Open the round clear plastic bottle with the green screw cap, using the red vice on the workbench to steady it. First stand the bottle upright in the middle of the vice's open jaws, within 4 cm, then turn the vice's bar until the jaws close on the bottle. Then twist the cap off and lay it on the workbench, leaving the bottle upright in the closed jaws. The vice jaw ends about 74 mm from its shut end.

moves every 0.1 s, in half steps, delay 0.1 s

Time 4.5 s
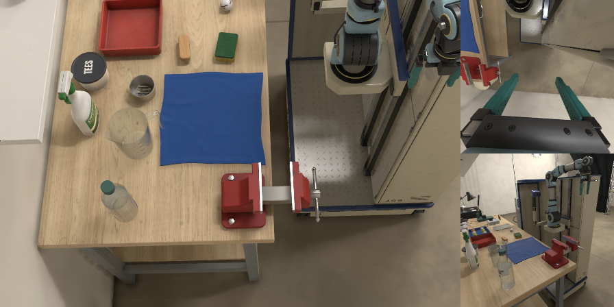C567 R600804415500600500600500500080e576763500

hold
R482502498499494503500
R457504492498488505500
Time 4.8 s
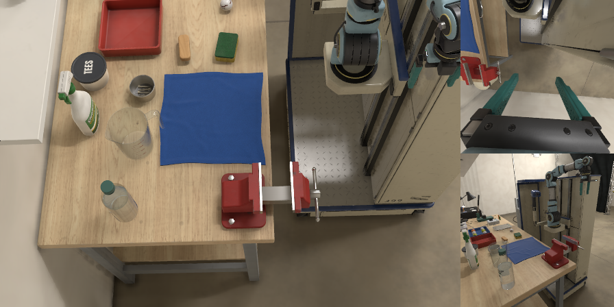C567 R598805415499600500600501502080e576763500

R426508488497478510500
R399512482497470516500
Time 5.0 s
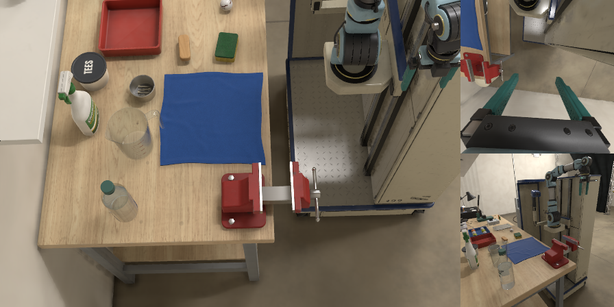C567 R591806414496600498599504509080e576763501

R380514478498464518500
R373516476500462519500
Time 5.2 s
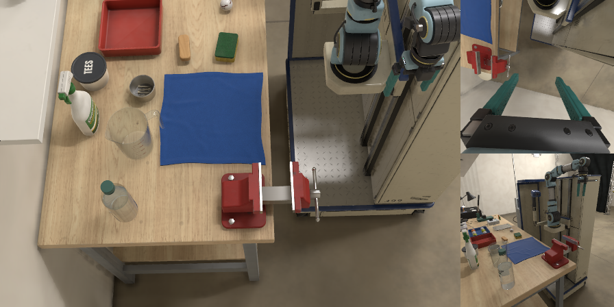C567 R578807411490599497597510522080e575763501

R371516477500460519500
R371516477501460521500
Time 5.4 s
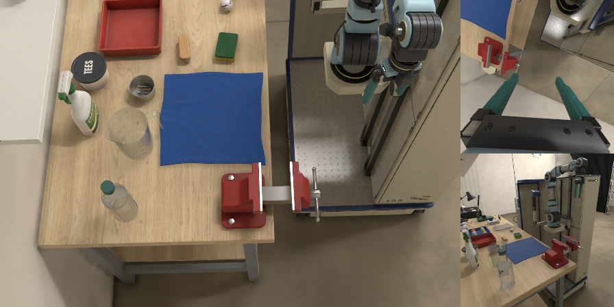C567 R565809409484599495592516536080e574763501

R369516476502462523500
R369516476502462523500
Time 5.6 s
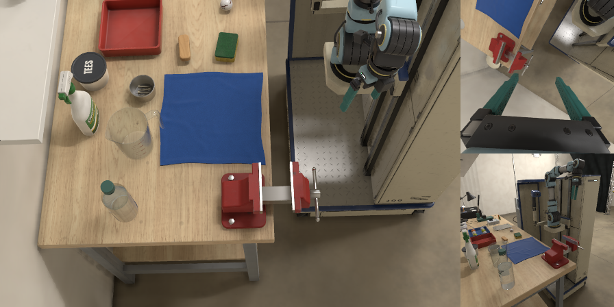C567 R551811407478597493584523549080e574762500

R369514476503462522500
R371514475506462523500
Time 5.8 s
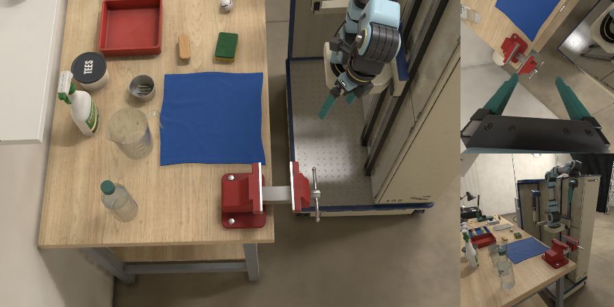C567 R536813404471595491574528561080e573762498

R373514474506462523500
R371514477506464523500
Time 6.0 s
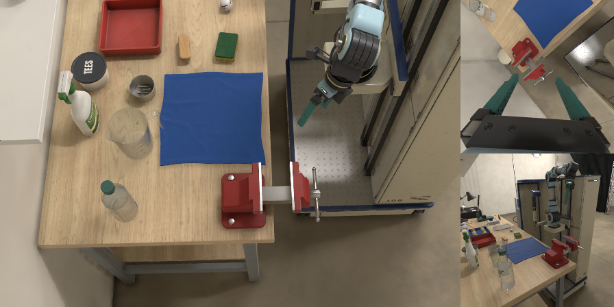C567 R523814402465593489562531572080e572762494

R369514476509464525500
R370514473510464524500
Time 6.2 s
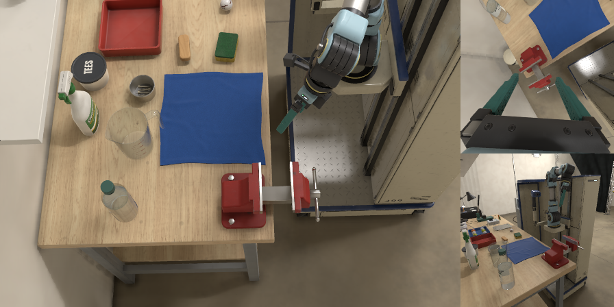C567 R509816399459590488549533580080e571761490

R371516475510464524500
R371516475511466526500
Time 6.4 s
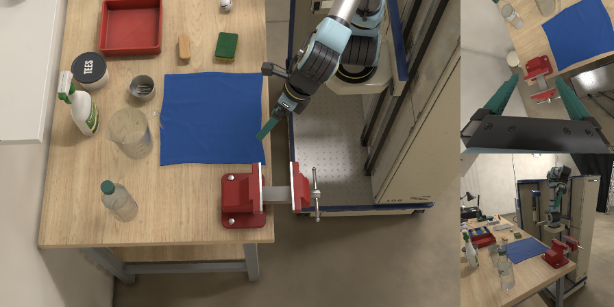C567 R495818397454587486536533587080e569761484

R371516475512466528500
R373518474514468527500
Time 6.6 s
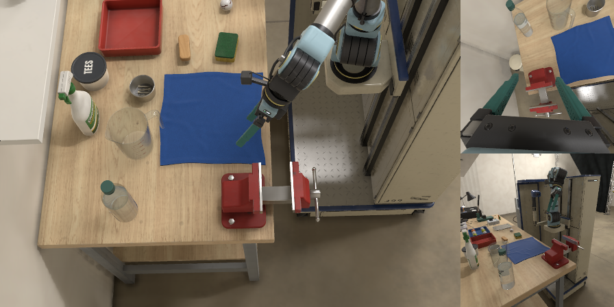C567 R481820394448584484521531593080e567762478

R373520474516468526500
R374522472516468526500
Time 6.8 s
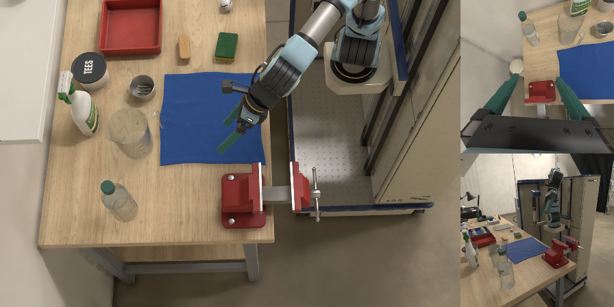C567 R468822392442580483507526596080e564763470

R374524472516470526500
R374526472518470528500
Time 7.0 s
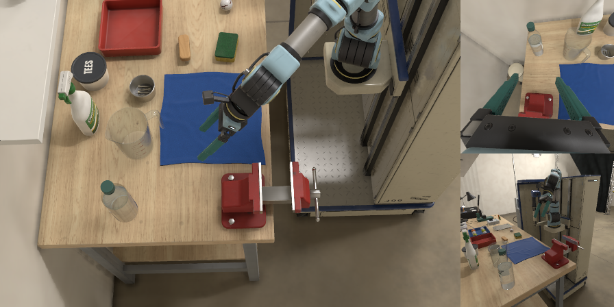C567 R454825389437575481494520598080e560765463

R376530471520470527500
R376534473521472529500
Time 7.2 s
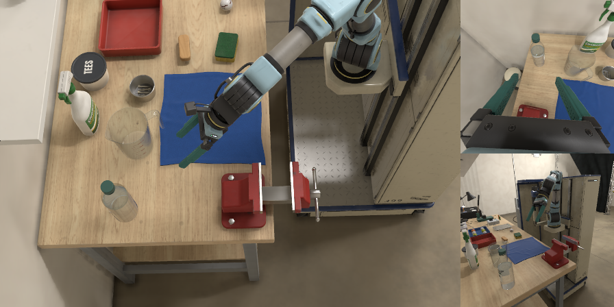C567 R441828387432571479482511598080e553768455

R385540472515478524500
R393544472509486514500
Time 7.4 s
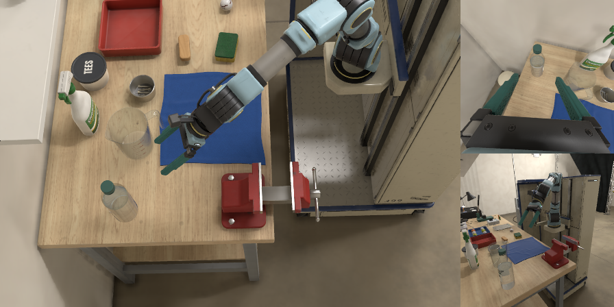C567 R428833384428566478473502596080e546772449

R413542475503494508500
R438538481
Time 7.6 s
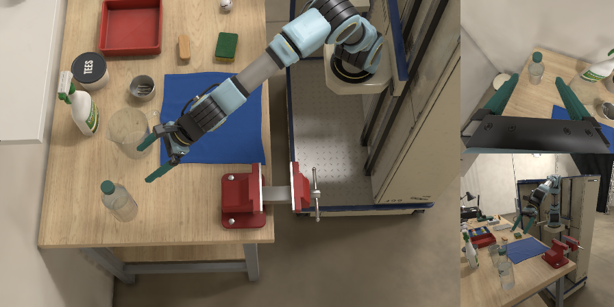C567 R418838381427565478470500596080e538776444

R466522488e475522477
R486510496
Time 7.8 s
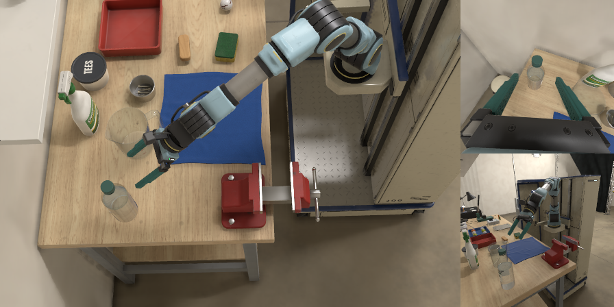C567 R414840380427564477470500596080e535779441

R499500498
R503498501500500500500
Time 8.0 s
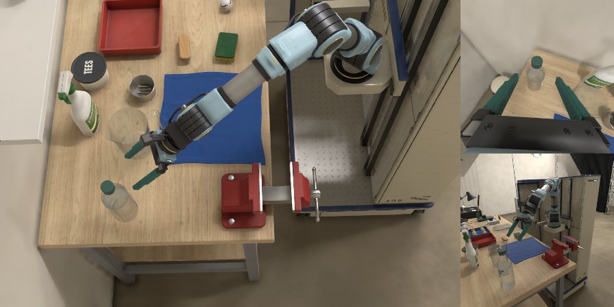C567 R413841380427564477470500596080e535779441

hold
R500498500
R490504495
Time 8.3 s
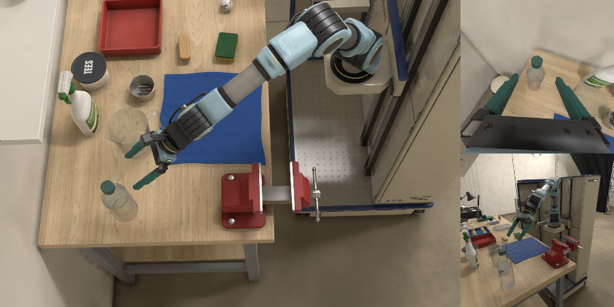C567 R413841380427564477470500595080e535779441

R473512490500500500492
R454522484
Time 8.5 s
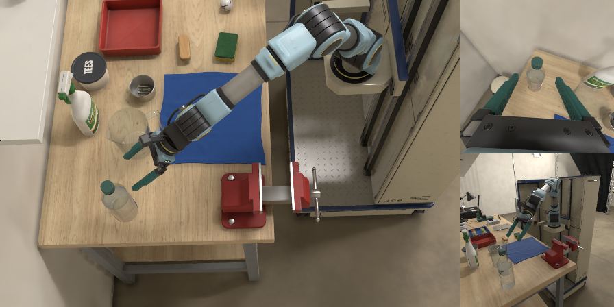C567 R411842379427564477470500595077e532781440

R438528481500500500488
R436532480
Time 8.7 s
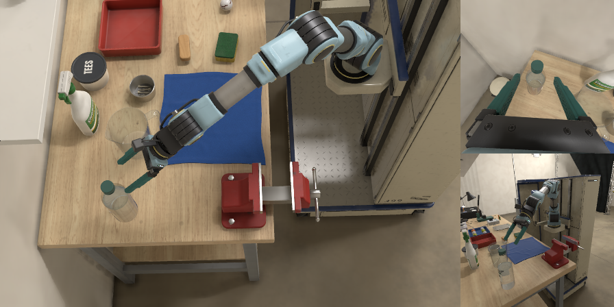C567 R404845377427565478470500596065e526786437

R445532481500498500495
R457528485
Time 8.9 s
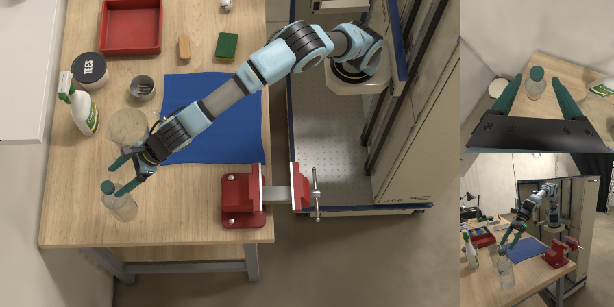C567 R398849375427565477470500595060e520791435

R470524492
R483514495498500501500
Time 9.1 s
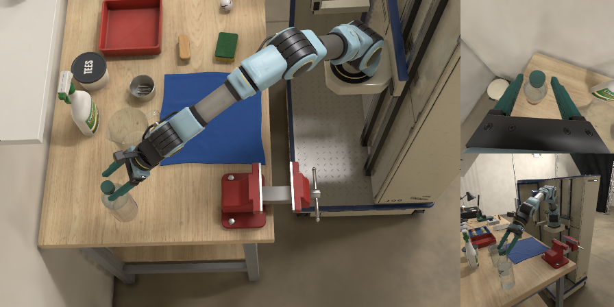C567 R395851374427565477470500595060e518793435

hold
hold
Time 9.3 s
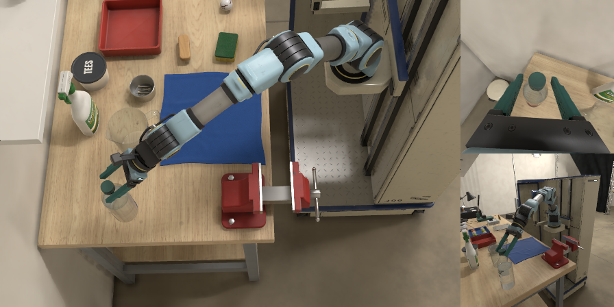C567 R393853373427565477470500595060e516795434

R501496502500500500460
R500498500500500500460
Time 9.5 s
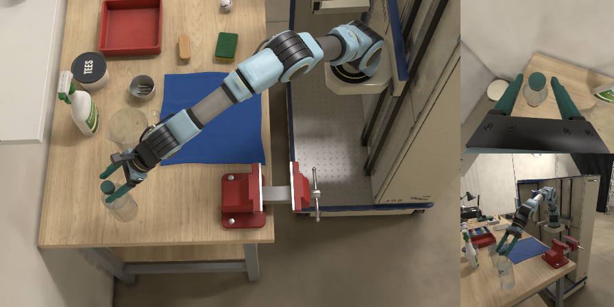C567 R393853373427565477470500595053e516795434

R500498500500500500460
R503498501500500500460
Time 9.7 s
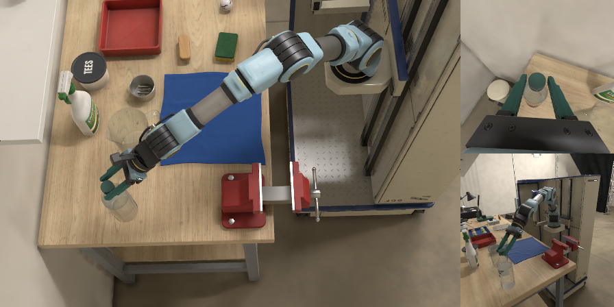C567 R393853373427565477470500595035e516796434

R503498501500500500465
hold
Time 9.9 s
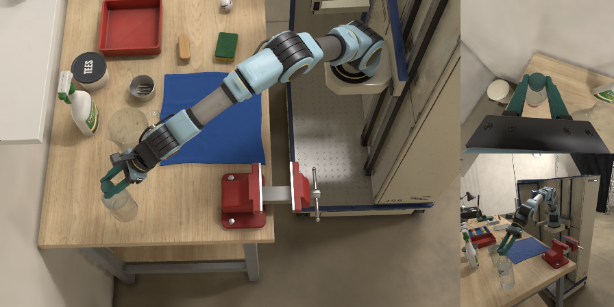C567 R393853373427565477470500595034e516795434

hold
hold
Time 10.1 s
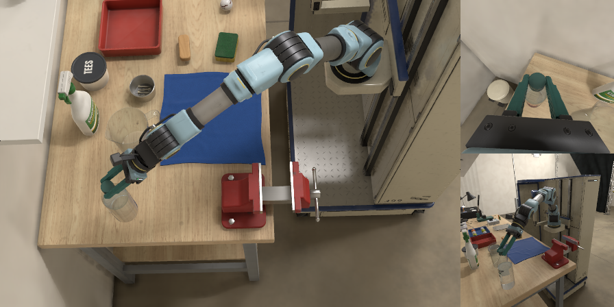C567 R393853373427565477470500595034e516795434

hold
hold
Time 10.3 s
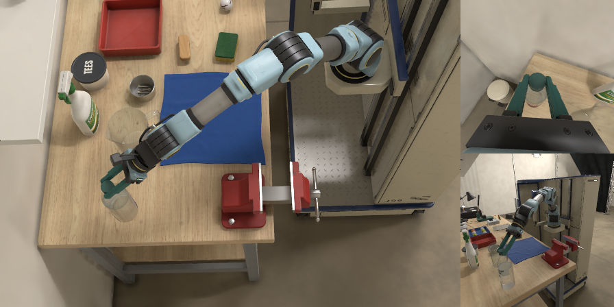C567 R393853373427565477470500595034e516795434

R503496501
R503496503
hold
R503496501500500500500
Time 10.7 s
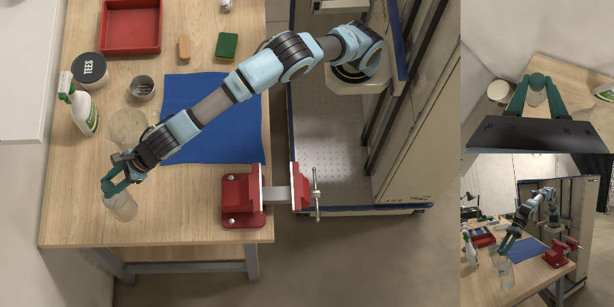C567 R394853373427564477470500595034e516795434

hold
hold
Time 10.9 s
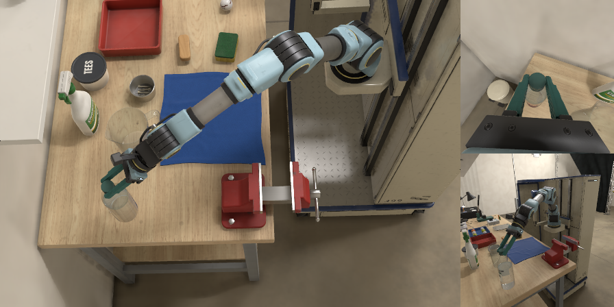C567 R394853373427564477470500595034e516795434

R505482502
R511462502
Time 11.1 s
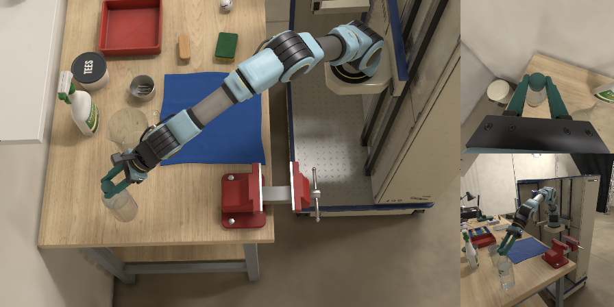C567 R394853373427565477470500595034e516795434

R520432504
R531412504
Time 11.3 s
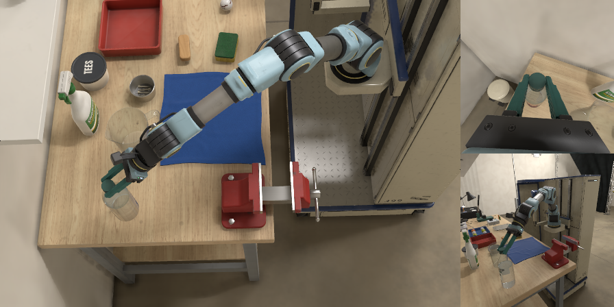C567 R395848373427565477470500595034e518793436

R546402503
R559404505500498500500
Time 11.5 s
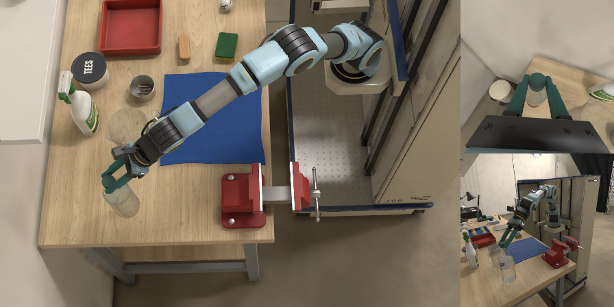C567 R399839374427565477470500595034e522788438

R572414507500496500500e561450523
R583424507
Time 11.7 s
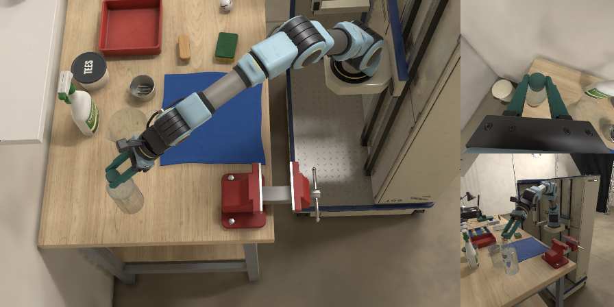C567 R405829374428565476469500595034e528783441

R595438505500496500500
R600450508
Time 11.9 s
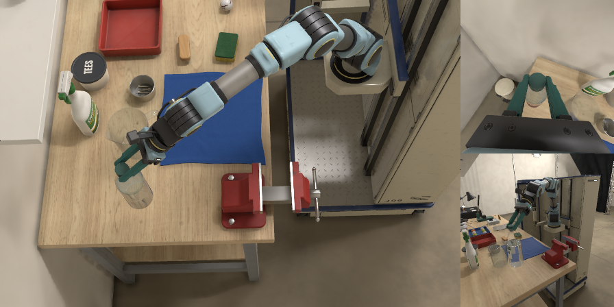C567 R415822374428565475468500595034e536777444

R604462508500496500500
R608474507
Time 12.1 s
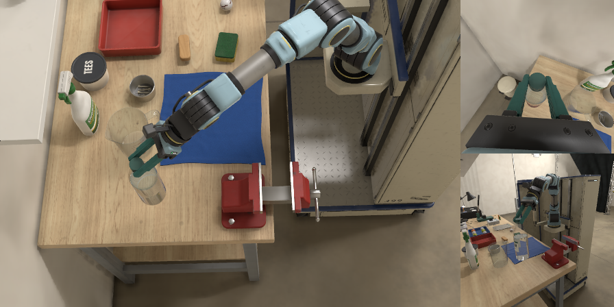C567 R426817375428565474466500594034e544772448

R611484508500498500500
R612494506500496500500
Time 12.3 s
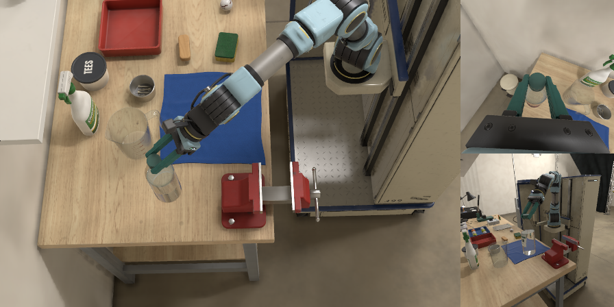C567 R437815375428564473465500594034e552768454

R611496508
R611498508500498500500
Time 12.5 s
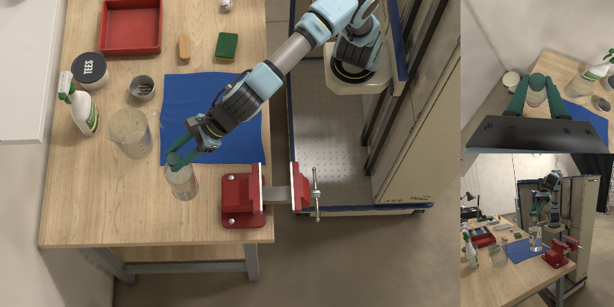C567 R449815376429564472464500593034e559765460

R611500508500496500500
R609500509
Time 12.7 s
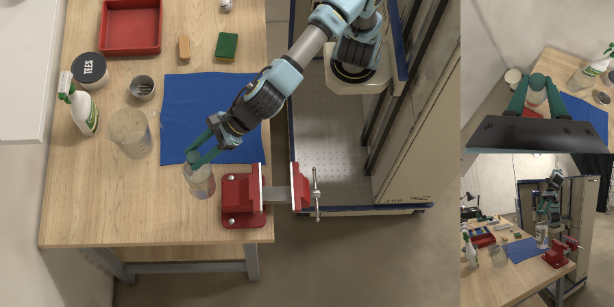C567 R461815376429564471463500593034e564763467

R611500508500498500500
R612500506500496500500
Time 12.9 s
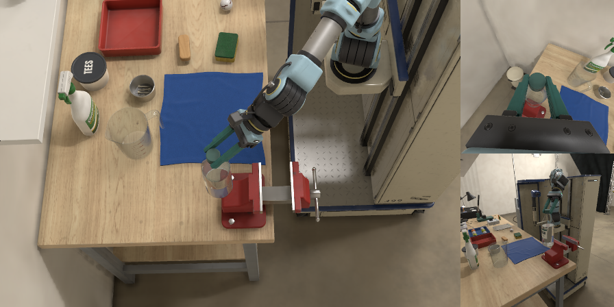C567 R473816377429564470462500592034e567762473

R608498507
R604500506
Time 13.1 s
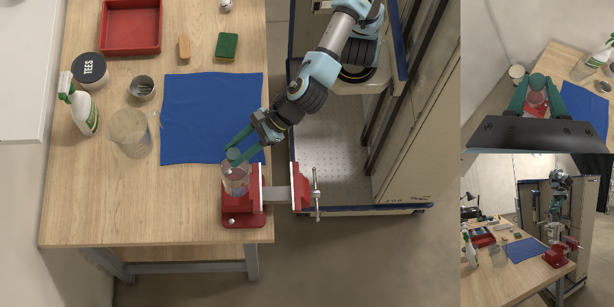C567 R485816378429564469460500592034e569762479

R591500506
R574498506
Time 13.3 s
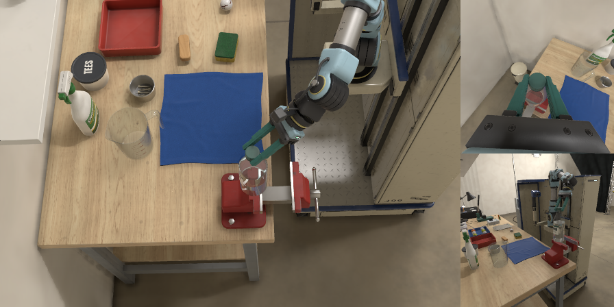C567 R496817378430564469460500592034e571761483

R554498504
R541498503500498500500
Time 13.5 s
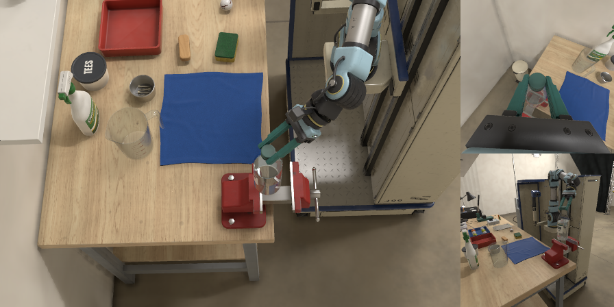C567 R503817379430564469460500592034e571761485

R524498502
R510496503
